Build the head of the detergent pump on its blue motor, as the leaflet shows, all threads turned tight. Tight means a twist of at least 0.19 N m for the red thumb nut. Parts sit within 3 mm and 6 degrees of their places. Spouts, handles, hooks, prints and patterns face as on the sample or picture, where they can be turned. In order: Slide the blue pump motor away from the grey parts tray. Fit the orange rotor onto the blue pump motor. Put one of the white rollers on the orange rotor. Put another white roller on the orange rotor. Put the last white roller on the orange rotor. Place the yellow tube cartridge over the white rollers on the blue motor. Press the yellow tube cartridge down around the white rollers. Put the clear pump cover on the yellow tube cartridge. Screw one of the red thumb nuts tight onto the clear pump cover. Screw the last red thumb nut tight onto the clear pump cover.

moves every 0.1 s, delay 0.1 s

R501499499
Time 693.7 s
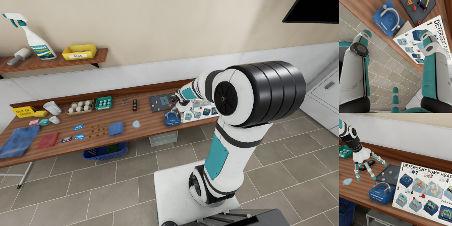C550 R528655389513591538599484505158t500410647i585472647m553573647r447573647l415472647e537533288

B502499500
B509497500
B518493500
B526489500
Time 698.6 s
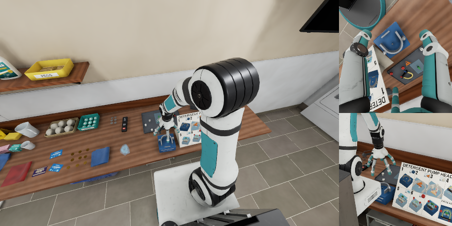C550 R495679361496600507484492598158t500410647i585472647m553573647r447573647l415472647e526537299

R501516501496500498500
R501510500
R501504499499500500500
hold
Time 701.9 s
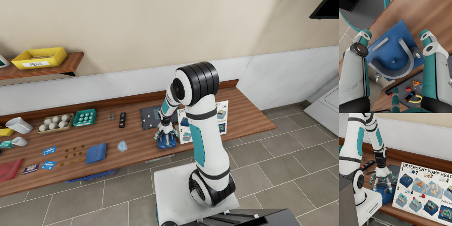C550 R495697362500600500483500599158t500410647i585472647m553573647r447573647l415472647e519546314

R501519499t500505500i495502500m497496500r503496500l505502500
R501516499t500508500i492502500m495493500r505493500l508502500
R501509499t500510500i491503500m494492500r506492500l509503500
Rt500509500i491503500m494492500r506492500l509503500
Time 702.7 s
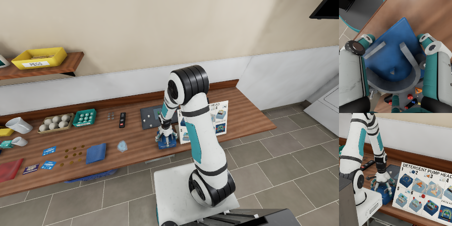C550 R494706361500600500483500599140t500419647i576475647m545563647r455563647l424476647e515552321

Rt500521503i467510502m484475501r516475501l533510502
Rr514476501
Rm487475501r513475501l533509502
Ri467508502r512475501
Ri467508501m488475500l533508501
R500500497
R499500495m489475500r511475500
R499500494
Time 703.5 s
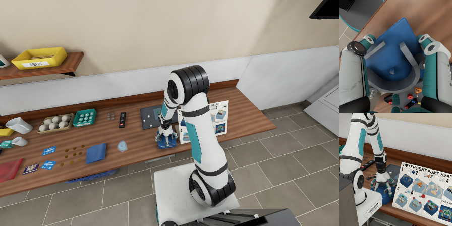C550 R494706361500600500483500599136t500421648i575476647m542561648r458561648l425476647e515552320

R498500492i467507501m491474500r511474500l534507501
R497499490
R497499489t500518502i469509501m485474501r517474501l533509501
R497500488
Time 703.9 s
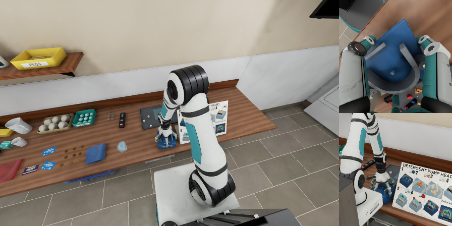C550 R493706360500600500482500598137t500422648i574478647m541563648r456562647l424477647e514551319

R497500488
R497500488
R497500488
R497500487
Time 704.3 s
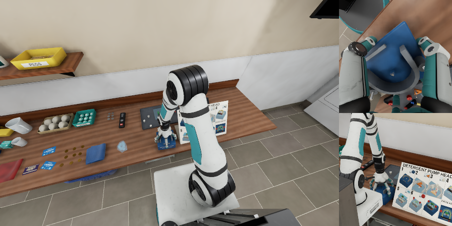C550 R492706358500600501482499598136t500425648i572480648m538565648r458565647l422479647e514551318

R497500487
R497500486
R497499486
R497499486
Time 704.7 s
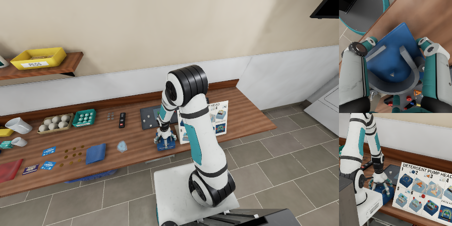C550 R491706356500600501482499598137t500425649i571481648m538566648r458565647l421480646e513551317

R497500486
hold
hold
hold
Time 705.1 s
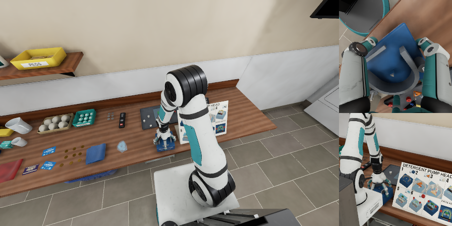C550 R490706354500600501482499598137t500426649i571481648m538566648r458566647l421481646e513550316

hold
R499500490
R498500488
R498500486
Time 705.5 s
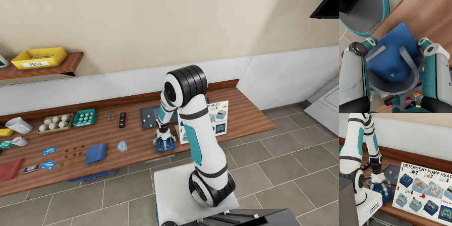C550 R490706354500600501483499598136t500426649i571481648m537566648r458566647l421480646e512550316

R498500485
hold
R499500488
hold
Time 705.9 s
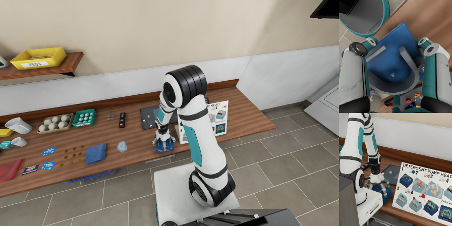C550 R489706351500600501482499598137t500426649i571481648m538566648r458566647l421481646e512550315

hold
R502500496t500511501i479504501m491477501r512478502l527505503
R503500500t500504500i493501501m497493501r504493501l509502502
R504499502t500501500i500501500m500501500r499501500l499501500
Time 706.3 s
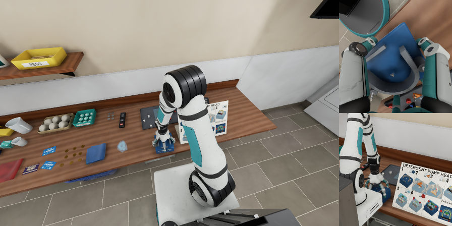C550 R489706351500600501483499598136t500425648i572481648m538566648r459565647l422480646e512550315

R504499504t500501500i500501500m500502500l499501500
R503500505t500501501r498501500l499500500
R502498504t500501501i498501501m501501500r498501500l498500500
R501489503t500500501i500501501m502503500r498503500l497499500
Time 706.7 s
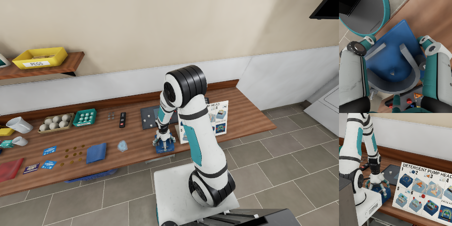C550 R490706353500600500483500599141t500421648i575479647m539567648r458567647l420480646e513550317

R501479502t500495500i504498501m506505500r494505500l495496500
R500468501t500492500i509494500m510505500r493505500l495494500
R500463499t500490498i509493499m510503499r493503499l497495500
R500468498t500495498i505496499m507501499l500497500
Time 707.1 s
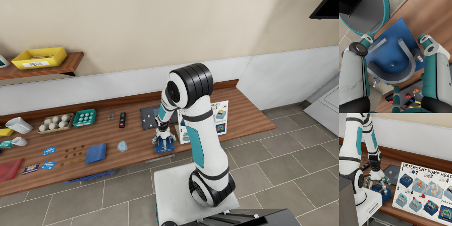C550 R490698353500600501483499599156t500415648i581477648m545572648r452572647l415476646e516546311

R500477499t500499499i501498499l501498500
R500487500m502500500r499500500
Rr499500500
hold
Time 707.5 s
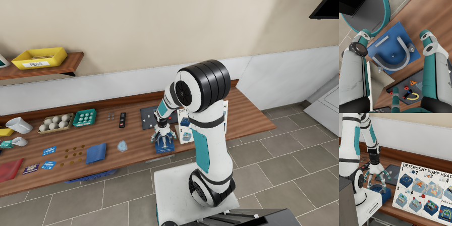C550 R490688353500600501483499599158t500410646i586472647m552573647r448573646l415473646e520541304

hold
Ri501499500l498499500
Ri508497496l492497497
Ri513496493l482494491
Ri521493487l482494489
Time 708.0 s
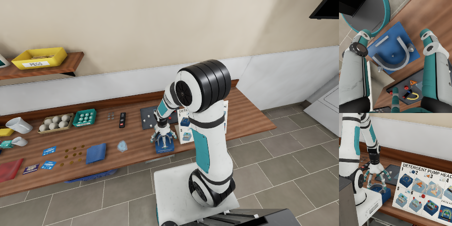C550 R490688353500600500483500599158t500410646i588471646m552573647r447573646l411471645e520541304

Ri516495489l484495488
Ri512496491l491497492
Ri507498494l491497492
hold
